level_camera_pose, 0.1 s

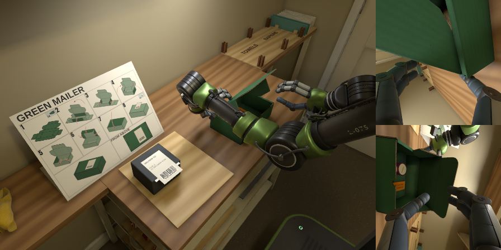R 325 509 705, -83 16 54, -26 -96 -12, 34, tips 0 -26 146, 12 25 146, -12 25 147. L 132 621 788, 69 48 54, -54 84 -5, 82, tips 0 50 145, 12 -49 146, -12 -48 146. Base. Camera 720, 1 68 73, 100 -1 0
R581627426417516554474404488034t500500500i500500500m500500500 L533655447569548554446584495082t500500500i500500500m500500500 B500500500

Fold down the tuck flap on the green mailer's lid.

R571620422411529536480406527034 L533655447569548554446584495081t500501500
